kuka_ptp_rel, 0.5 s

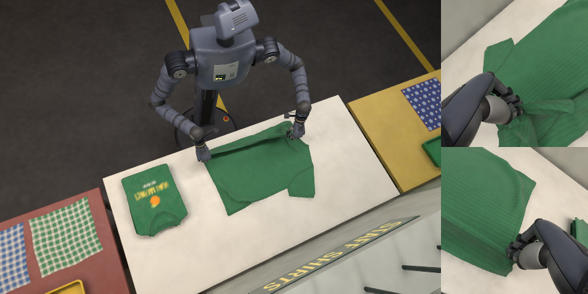R joints -3 24 -24 121 15 -79 30, 393 -143 71, -18 12 -98, 98 11 -17, 0, tips 15 44 124, 22 52 126, 4 50 124, -12 46 122, -28 49 109. L joints -10 50 4 120 48 -77 24, 405 347 141, -21 -13 -97, -98 -1 22, 0, tips 15 -38 125, 22 -50 126, 5 -49 126, -13 -47 122, -27 -49 109. Torso joints 811. Base. Camera 865 -364 1584, -31 19 -93, 27 96 11

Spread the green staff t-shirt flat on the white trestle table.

R: PTP_REL {A1 3.15, A2 -1.58, A3 -1.84, A4 -5.10, A5 -1.70, A6 0.91, A7 -1.17}
L: PTP_REL {A1 8.74, A2 -4.97, A3 -8.81, A4 -11.23, A5 -7.83, A6 3.48, A7 -0.20}
L: SET_middle({middle_x 0.5, middle_y 0.7, middle_z -0.9})
